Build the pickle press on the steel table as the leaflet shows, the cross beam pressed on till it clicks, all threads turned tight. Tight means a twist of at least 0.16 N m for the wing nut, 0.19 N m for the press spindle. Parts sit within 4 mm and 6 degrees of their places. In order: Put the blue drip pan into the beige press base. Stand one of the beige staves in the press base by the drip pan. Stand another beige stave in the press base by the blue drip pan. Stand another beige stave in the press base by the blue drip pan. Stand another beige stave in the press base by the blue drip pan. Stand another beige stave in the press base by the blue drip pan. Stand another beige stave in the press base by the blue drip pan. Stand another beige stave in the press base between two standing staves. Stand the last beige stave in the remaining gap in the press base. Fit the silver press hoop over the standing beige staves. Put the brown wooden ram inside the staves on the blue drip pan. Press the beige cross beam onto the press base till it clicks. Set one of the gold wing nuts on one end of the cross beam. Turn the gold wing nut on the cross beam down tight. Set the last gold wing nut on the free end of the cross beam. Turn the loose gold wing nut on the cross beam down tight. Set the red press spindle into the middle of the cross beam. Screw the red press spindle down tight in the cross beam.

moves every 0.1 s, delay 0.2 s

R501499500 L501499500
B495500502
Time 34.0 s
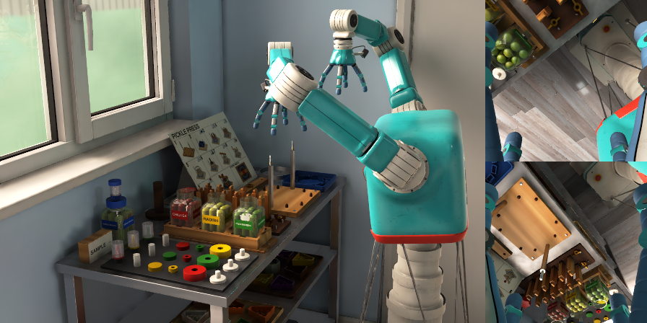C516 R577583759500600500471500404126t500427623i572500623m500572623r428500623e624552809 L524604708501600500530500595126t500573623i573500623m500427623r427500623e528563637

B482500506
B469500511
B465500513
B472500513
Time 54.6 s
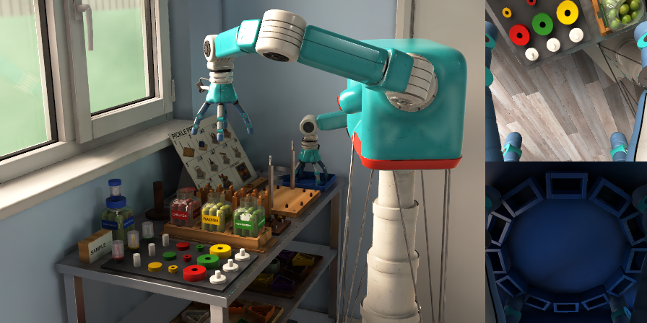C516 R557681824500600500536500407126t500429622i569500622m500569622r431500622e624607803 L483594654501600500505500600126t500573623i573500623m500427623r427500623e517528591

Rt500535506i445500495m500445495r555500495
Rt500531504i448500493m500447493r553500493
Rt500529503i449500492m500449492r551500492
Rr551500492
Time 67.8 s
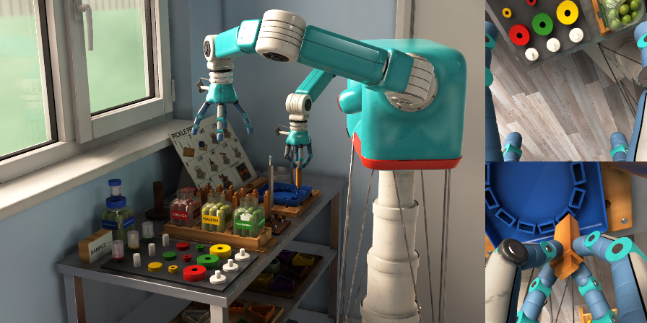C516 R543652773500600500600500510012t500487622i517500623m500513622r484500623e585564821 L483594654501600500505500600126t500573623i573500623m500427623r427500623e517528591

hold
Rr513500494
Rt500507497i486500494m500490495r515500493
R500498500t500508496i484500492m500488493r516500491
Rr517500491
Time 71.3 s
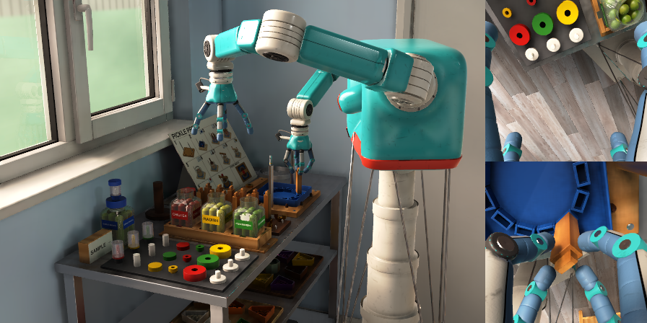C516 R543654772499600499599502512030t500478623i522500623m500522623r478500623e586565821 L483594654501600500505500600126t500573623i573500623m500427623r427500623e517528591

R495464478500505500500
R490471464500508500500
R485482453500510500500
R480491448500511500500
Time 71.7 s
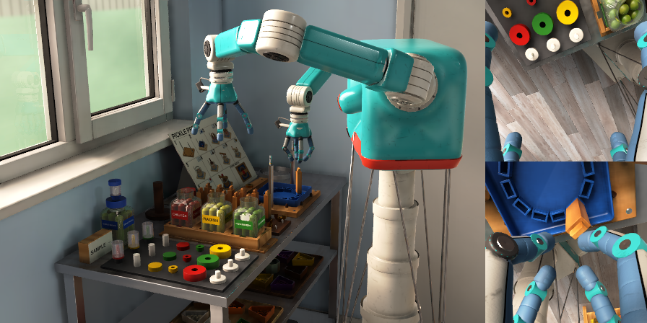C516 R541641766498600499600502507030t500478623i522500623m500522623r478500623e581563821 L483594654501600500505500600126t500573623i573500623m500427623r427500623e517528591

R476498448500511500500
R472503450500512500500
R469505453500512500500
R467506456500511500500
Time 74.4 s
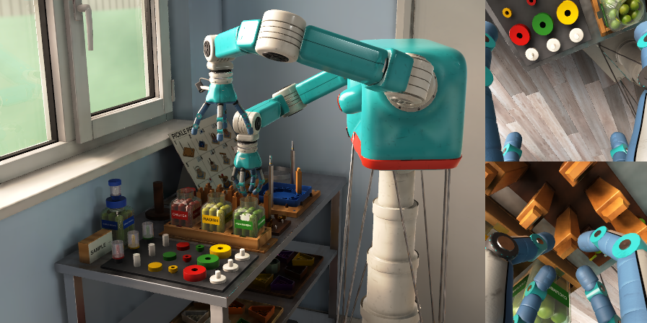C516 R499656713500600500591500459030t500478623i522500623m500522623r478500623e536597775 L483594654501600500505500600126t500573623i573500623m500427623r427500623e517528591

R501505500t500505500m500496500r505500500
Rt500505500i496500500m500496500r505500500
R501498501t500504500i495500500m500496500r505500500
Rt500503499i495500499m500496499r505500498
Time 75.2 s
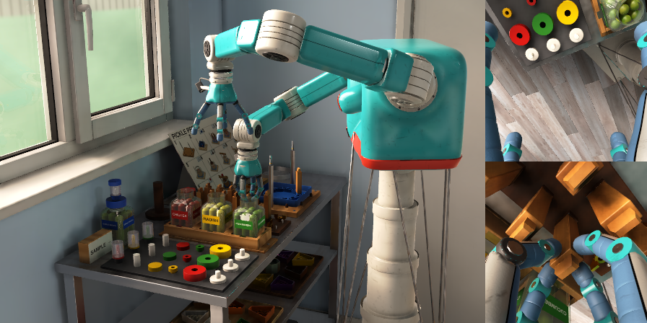C516 R499660713500600499591500459011t500487621i516500622m500512621r484500623e537598775 L483594654501600500505500600126t500573623i573500623m500427623r427500623e517528591

R500486500t500515490i473500482m500479485r528500481
R500481500t500516490i472500481m500478485r529500480
R501479500500501500500m500478485
R503471500t500516489r529500479
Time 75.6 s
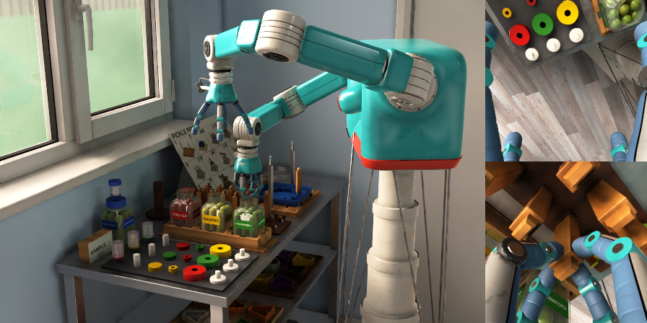C516 R499656713500600499591500459010t500488621i516500622m500512620r485500622e536596776 L483594654501600500505500600126t500573623i573500623m500427623r427500623e517528591

R506463501500501500500
R514457506500503500500
R524455511500506500500t500517489i471500480m500477484r530500479
R536467519500509500500i470500479m500476483r530500478
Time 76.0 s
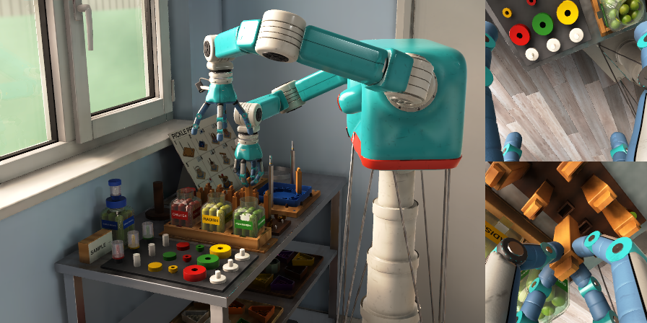C516 R501643714500600499591500458010t500488621i516500622m500512620r485500622e535590780 L483594654501600500505500600126t500573623i573500623m500427623r427500623e517528591

R543482526500512499500
R544497532500513499500
R541508537500513500500
R536516541500513500500
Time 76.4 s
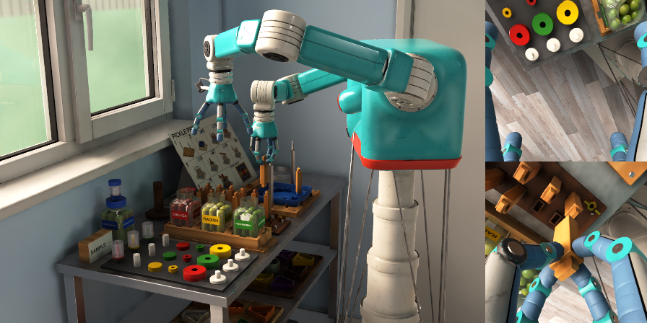C516 R517631723500600499583500445010t500488621i516500622m500512620r485500622e544588793 L483594654501600500505500600126t500573623i573500623m500427623r427500623e517528591

R531519544501513499500
R525521545501513499500
R520522545500512500500
R515522542500510500500
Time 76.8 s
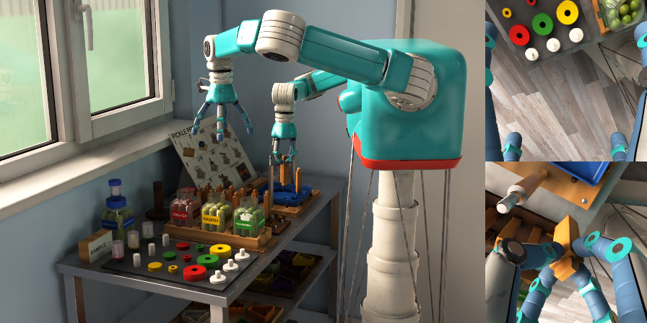C516 R531639741500600500571500429010t500488621i516500622m500512620r485500622e564586809 L483594654501600500505500600126t500573623i573500623m500427623r427500623e517528591

R510521534500507500500
R505517521500504500500
R502512511501503500500
R501506504
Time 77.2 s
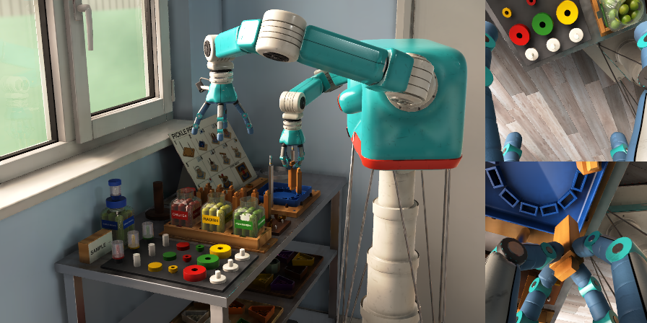C516 R537649758500600500560500420010t500488621i516500622m500512620r485500622e578581817 L483594654501600500505500600126t500573623i573500623m500427623r427500623e517528591

R501501501500500500500
hold
hold
hold
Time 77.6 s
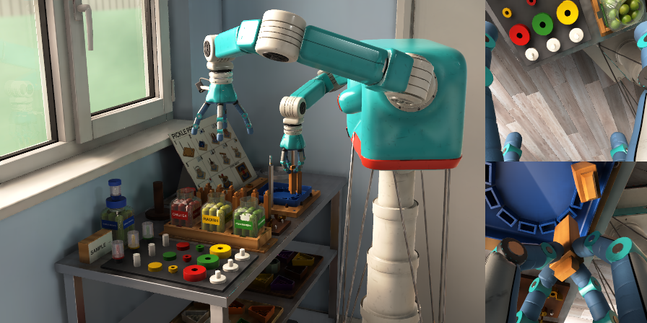C516 R537652760500600500559500419010t500488621i516500622m500512620r485500622e578581817 L483594654501600500505500600126t500573623i573500623m500427623r427500623e517528591

hold
hold
R500499499
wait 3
R502501500e503504500
R503504501
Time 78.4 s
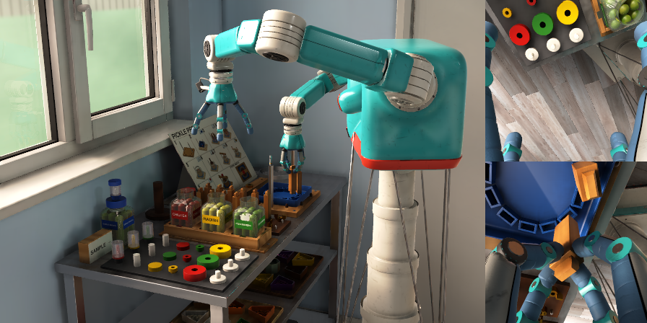C516 R537652759500600500559500419010t500488621i516500622m500512620r485500622e578581817 L483594654501600500505500600126t500573623i573500623m500427623r427500623e517528591

R502506501500501500500
R501506500
R501509499i470499478m500477484r531499477
R501511500
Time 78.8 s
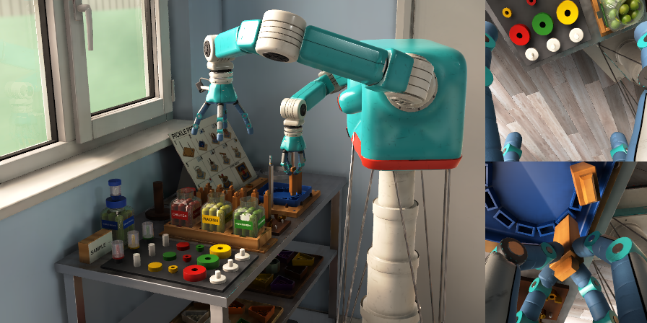C516 R537654760500600500558500419010t500488621i516500622m500512620r485500622e579584816 L483594654501600500505500600126t500573623i573500623m500427623r427500623e517528591

R501507500
hold
hold
Rt500513492i476499485m500482488r525499484
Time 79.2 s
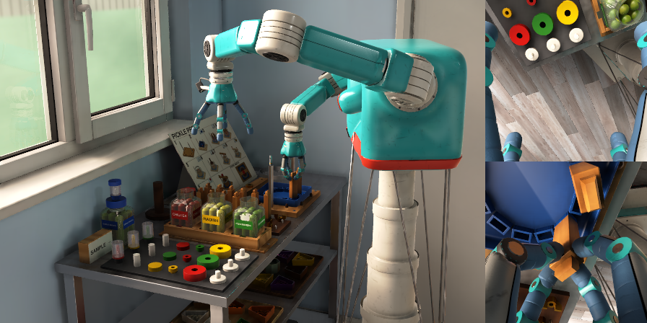C516 R537658759500600500558500419010t500488621i516500622m500512620r485500622e579586816 L483594654501600500505500600126t500573623i573500623m500427623r427500623e517528591

Rt500504498i491500496m500493497r509500496
Rt500499500i501500500m500501500r499500500
Rt500498500i502500500m500502500r498500500
Rt500497500i503500500m500503500r497500500
Rm500503500
Rt500498500i502500500
Rt500497501m500503501r498500500
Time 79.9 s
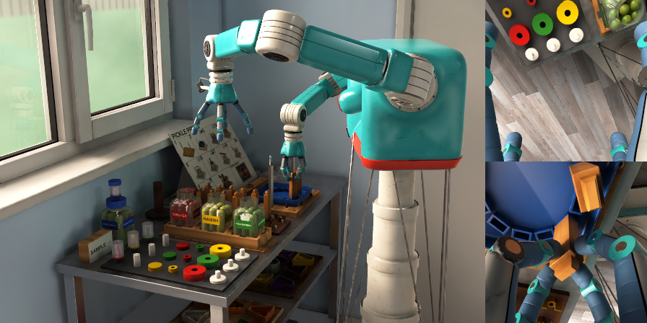C516 R537658760500600500558500419018t500484621i520500622m500516621r481500622e579586816 L483594654501600500505500600126t500573623i573500623m500427623r427500623e517528591

R501498500t500496501m500504501r498500500
R501493500t500496502i501500501m500505502r498500501
R500486500t500496501i501500501r498500501
R500480500
R500478497500501500500i501500500r499500500
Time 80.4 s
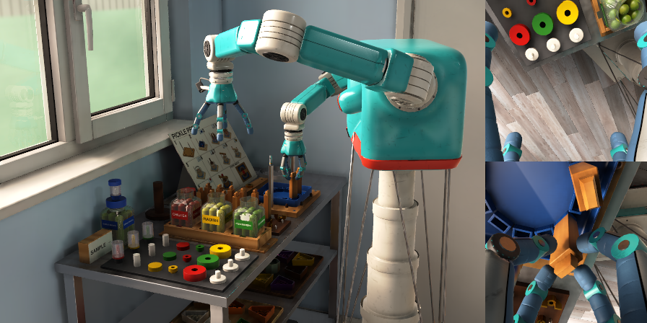C516 R537655760500600500558500419027t500479623i521500623m500521622r479500623e579584816 L483594654501600500505500600126t500573623i573500623m500427623r427500623e517528591

R499481479499507500500m500501500
R497486460500514501500
R492493448500519500500
R486499445500522500500
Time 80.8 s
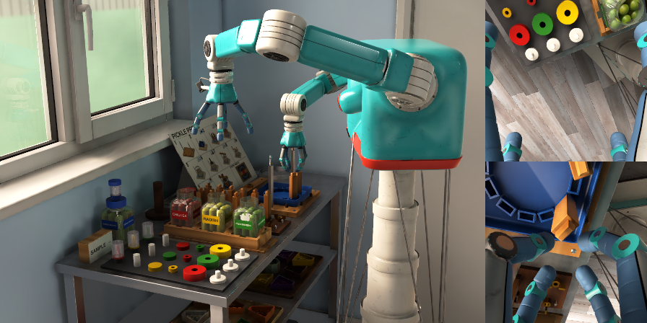C516 R537647751500600500549500413030t500478623i522500623m500522623r478500623e573587813 L483594654501600500505500600126t500573623i573500623m500427623r427500623e517528591

R478501446500525500500
R471502451500526500500
R461502459500527500500
R453502467500527500500e465502462
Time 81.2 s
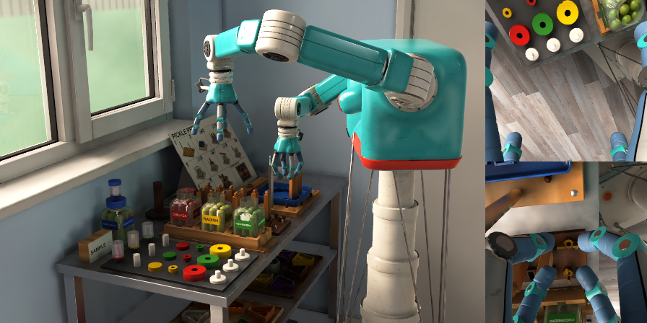C516 R527648728500600500515500401030t500478623i522500623m500522623r478500623e556603794 L483594654501600500505500600126t500573623i573500623m500427623r427500623e517528591

R448501477500526501500
R446501486500524501500
R451501494500520500500
R458500499500516501500
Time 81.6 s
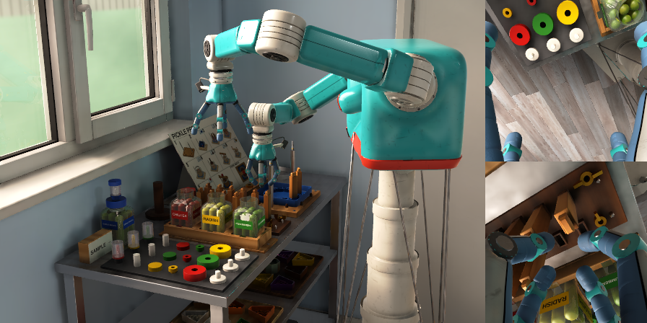C516 R505649717501600500477500403030t500478623i522500623m500522623r478500623e543603779 L483594654501600500505500600126t500573623i573500623m500427623r427500623e517528591

R470500501500511501500
R483499502500506501500
R492499501
hold
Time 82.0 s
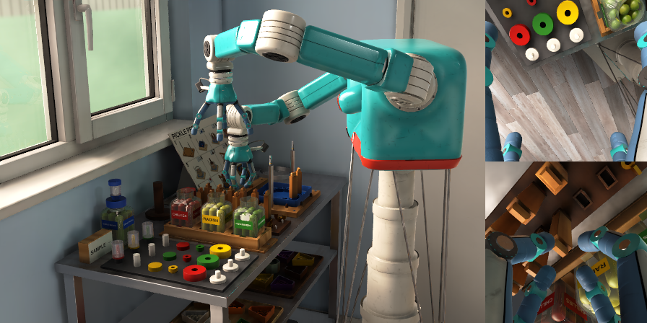C516 R491649717501600500460500409030t500478623i522500623m500522623r478500623e538601772 L483594654501600500505500600126t500573623i573500623m500427623r427500623e517528591

R501498500500500500500
hold
R501500501
R501506501
R501512501
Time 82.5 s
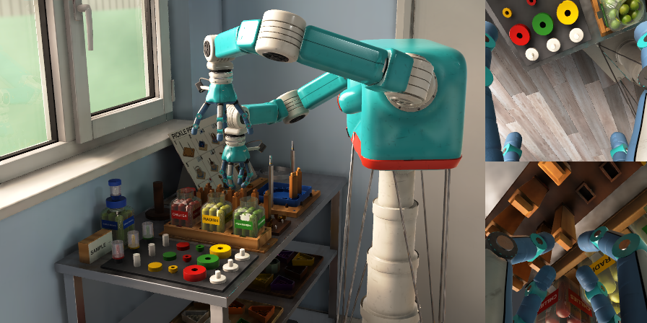C516 R490650717500600500459500409030t500478623i522500623m500522623r478500623e537601772 L483594654501600500505500600126t500573623i573500623m500427623r427500623e517528591

R501516500
R502518500500500501500
R502515501
R501510500t500504500i496500500m500497500r504500500
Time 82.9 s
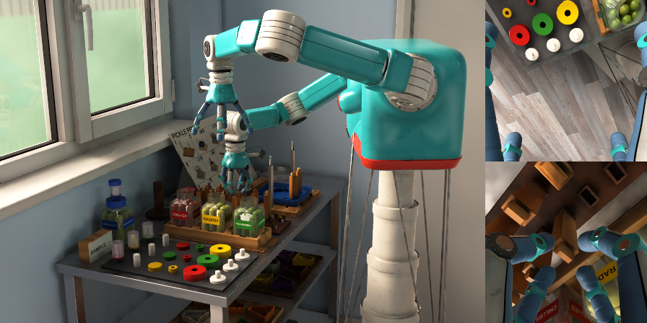C516 R490657717500600500459500409030t500478623i522500623m500522623r478500623e539603772 L483594654501600500505500600126t500573623i573500623m500427623r427500623e517528591

R500504500i495500500m500496500r505500500
R499500501t500504500i495500500r505500500
R499499501t500504500i495500500m500496500r505500500
Rt500502500i498500500m500498500r502500500
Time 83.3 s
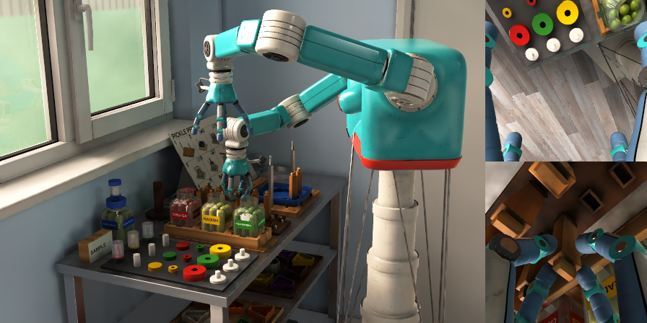C516 R490660718500600500459500409023t500482623i518500623m500519623r482500623e540604771 L483594654501600500505500600126t500573623i573500623m500427623r427500623e517528591

Rt500511494i483500491m500483492r517500491
Rt500521486i470500478m500469478r530500478
R501497500t500523485i471500478m500467476r530500477
R501492500t500521486i475500481m500469477r528500479
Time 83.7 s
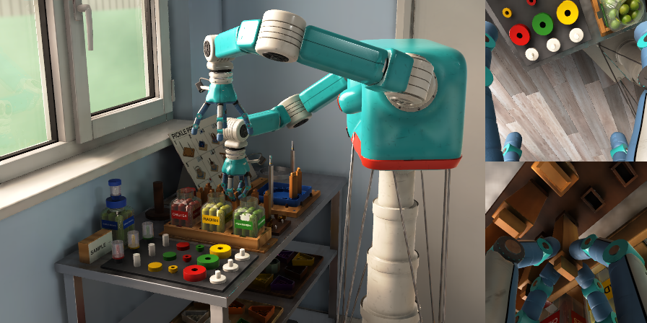C516 R490660718500600500459500409018t500485622i511500621m500516622r487500621e539604771 L483594654501600500505500600126t500573623i573500623m500427623r427500623e517528591

R500486500t500522485i474500480m500468476r529500478
R500482500
R501478500t500523485i473500479m500467475r530500477
R501469500t500523484i472500478m500467474r530500476
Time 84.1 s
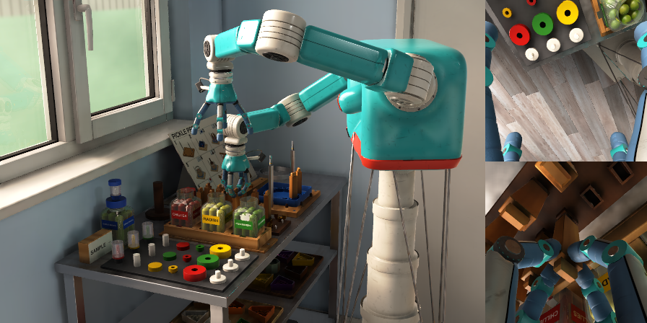C516 R490655718500600500459500409017t500485622i511500620m500516622r488500621e539603772 L483594654501600500505500600126t500573623i573500623m500427623r427500623e517528591

R501459502500501500500
R503452511500506500500e494479515
R505453523500513501500e496466529
R510469538500522501500e507470540
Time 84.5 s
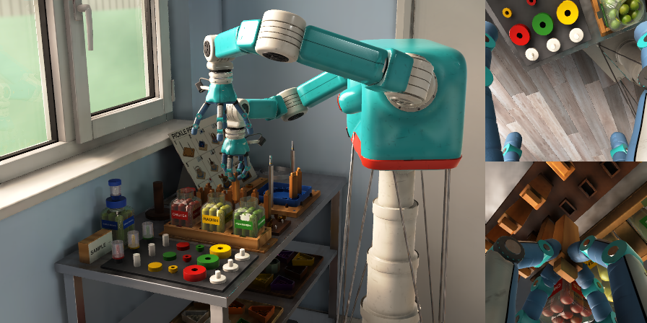C516 R490639720499600500456500410017t500485622i511500620m500516622r488500621e536596776 L483594654501600500505500600126t500573623i573500623m500427623r427500623e517528591

R516489550501529501500
R522505554501532501500m500466473
R524513553501532501500
R527517550502533500500
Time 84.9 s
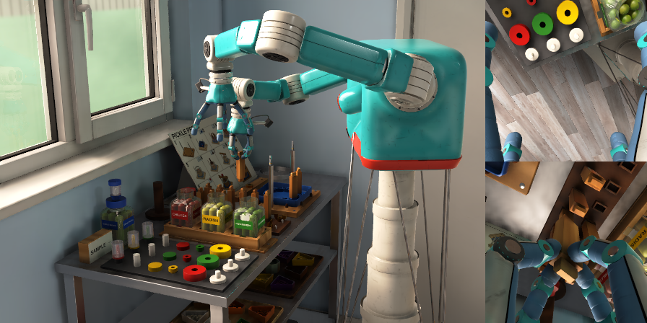C516 R496633739498600501424499435017t500485622i511500620m500516622r488500621e544589793 L483594654501600500505500600126t500573623i573500623m500427623r427500623e517528591

R530518548502533500500
R534518546502533501500
R537518544502532500500
R540517540502532500500
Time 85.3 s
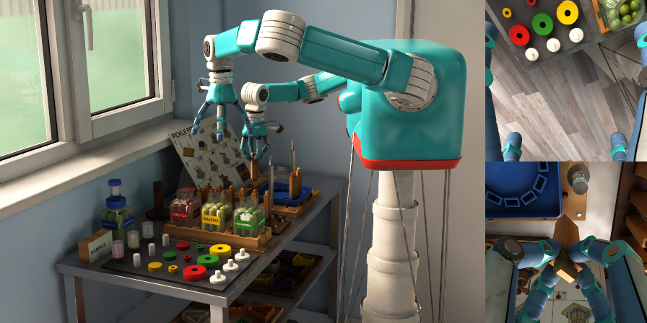C516 R509641761499600505402500479017t500485622i511500620m500516622r488500621e564591807 L483594654501600500505500600126t500573623i573500623m500427623r427500623e517528591

R541516537503531500500
R539514531502527500500
R534512525501523500500
R524508517501516500500
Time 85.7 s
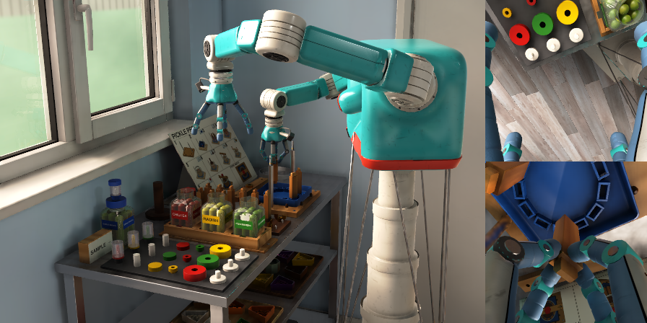C516 R526649777502600508403500525017t500485622i511500620m500516622r488500621e583587816 L483594654501600500505500600126t500573623i573500623m500427623r427500623e517528591

R515504510501509499500
R507501504500504499500
R502499501500501500500
hold
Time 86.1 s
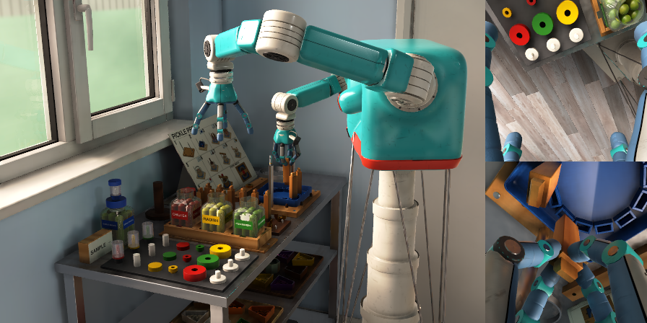C516 R534651782504600508409500541017t500485622i511500620m500516622r488500621e591585818 L483594654501600500505500600126t500573623i573500623m500427623r427500623e517528591

hold
R501501499501498500500
R502504498502496500500i473500479m499466472
R502506499
R501507500
